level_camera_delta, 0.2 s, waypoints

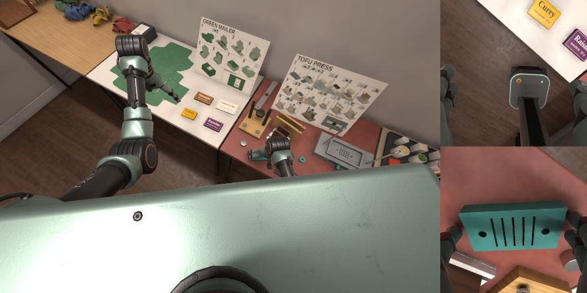R 220 812 302, 0 98 21, -100 0 -4, 122, tips 0 -70 145, 12 69 147, -12 69 147. L -253 567 452, 0 100 0, 99 0 11, 126, tips 0 75 145, 12 -74 147, -12 -74 147. Base. Camera 832, 0 92 39, 100 0 0

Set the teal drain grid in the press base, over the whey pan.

R500500500500500500491t500505500i500495500m500495500 L500500500 B500500500
